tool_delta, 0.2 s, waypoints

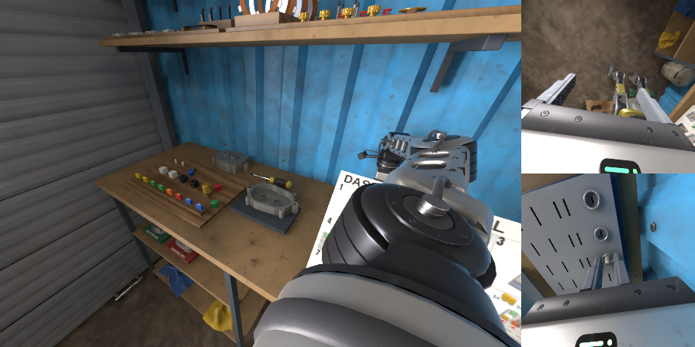R 428 447 567, 0 100 0, 54 0 84, 20. L -413 152 -186, 0 100 0, 53 0 85, 110. Base. Head -58 32. Camera 506, 0 53 85, 100 0 0

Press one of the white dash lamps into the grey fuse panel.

R500500501500500500505 L500500500 E501500
